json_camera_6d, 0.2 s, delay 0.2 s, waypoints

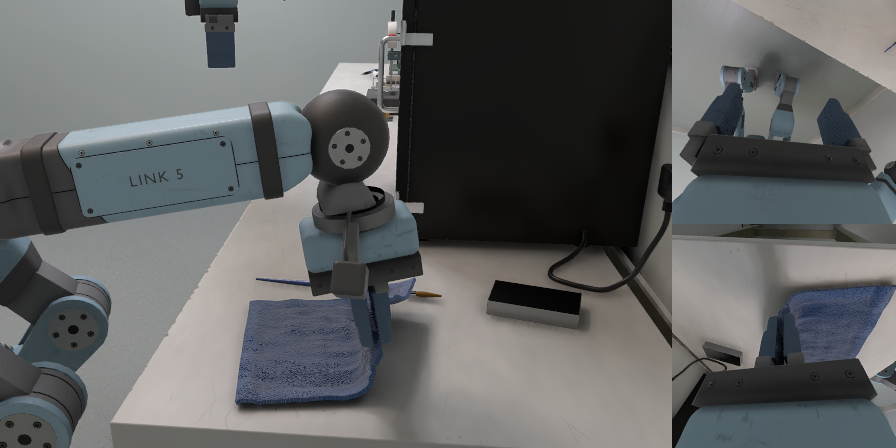R 32 89 626, 16 92 36, -98 19 -4, 5. L -172 -253 1044, -1 94 35, 16 35 -92, 94. Camera 377, 1 -94 -35
{"right": {"position": [0.032, 0.089, 0.626], "rotation": [0.109, 0.346, -0.932, -0.981, 0.189, -0.044], "gripper": 0.005}, "left": {"position": [-0.172, -0.253, 1.044], "rotation": [0.987, -0.048, 0.152, 0.159, 0.347, -0.924], "gripper": 0.094}}

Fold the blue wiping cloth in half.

{"right": {"position": [0.002, 0.086, 0.621], "rotation": [0.117, 0.347, -0.931, -0.948, 0.318, -0.001], "gripper": 0.006}, "left": {"position": [-0.172, -0.253, 1.044], "rotation": [0.987, -0.049, 0.152, 0.159, 0.347, -0.924], "gripper": 0.094}}
